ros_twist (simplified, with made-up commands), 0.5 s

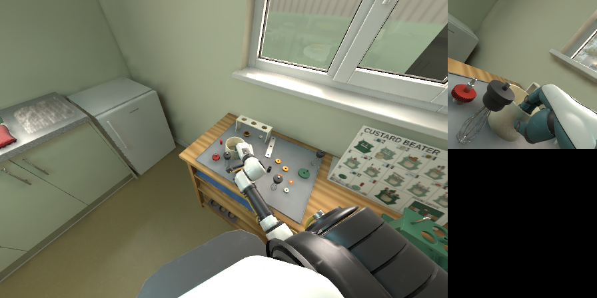R 509 -331 920, 50 -13 -85, 83 -21 52, 1, tips 15 38 124, 23 54 125, 7 54 125, -10 40 60, -21 40 55. Base. Head -25 48. Camera 63 -37 1542, 61 -28 -74, -42 -91 0

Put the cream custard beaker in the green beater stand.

twist: {linear: {x: -0.006, y: -0.001, z: 0.047}, angular: {x: 0.01, y: 0.02, z: -0.04}}
gripper: {position: 0.000}
thumb: {thumb_x: 0.000, thumb_y: 0.000, thumb_z: 0.000}
index: {index_x: 0.000, index_y: 0.000, index_z: 0.000}
middle: {middle_x: 0.000, middle_y: 0.000, middle_z: 0.000}
ring: {ring_x: 0.000, ring_y: 0.002, ring_z: -0.004}
little: {little_x: -0.002, little_y: 0.002, little_z: -0.005}
cmd_vel: {linear: {x: 0.000, y: 0.000}, angular: {z: 0.000}}
head: {pan: 0.00, tilt: 0.00}
